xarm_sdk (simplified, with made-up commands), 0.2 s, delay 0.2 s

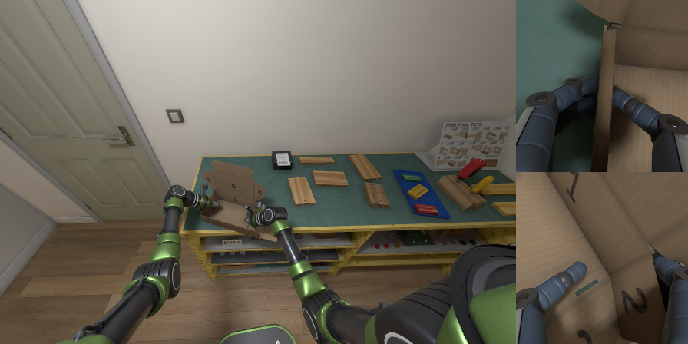R 650 -62 28, 82 12 -57, 46 -73 50, 48, tips 0 -25 143, 12 39 147, -12 40 146. L 722 142 29, 51 -25 -82, -44 -90 0, 12, tips 0 18 143, 12 -10 146, -12 -12 143. Base. Camera 111 -11 840, 70 -11 -71, -15 -99 0
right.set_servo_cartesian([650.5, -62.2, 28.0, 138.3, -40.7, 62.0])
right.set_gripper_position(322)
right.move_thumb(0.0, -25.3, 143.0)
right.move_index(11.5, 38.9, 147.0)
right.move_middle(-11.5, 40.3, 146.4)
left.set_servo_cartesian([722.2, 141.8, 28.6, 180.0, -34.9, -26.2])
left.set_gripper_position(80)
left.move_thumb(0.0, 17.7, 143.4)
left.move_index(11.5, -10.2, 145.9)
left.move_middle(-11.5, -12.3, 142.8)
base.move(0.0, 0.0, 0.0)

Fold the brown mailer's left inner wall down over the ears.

right.set_servo_cartesian([649.0, -63.7, 13.0, 137.8, -37.7, 65.3])
right.set_gripper_position(370)
right.move_thumb(0.0, -35.8, 145.5)
right.move_index(11.5, 33.2, 146.8)
right.move_middle(-11.5, 39.5, 146.4)
left.set_servo_cartesian([717.0, 145.2, 26.3, 181.0, -34.9, -23.8])
left.set_gripper_position(0)
left.move_thumb(0.0, 0.4, 137.0)
left.move_index(11.5, 12.4, 136.9)
left.move_middle(-11.5, -5.6, 141.7)
base.move(0.1, -0.1, 0.0)
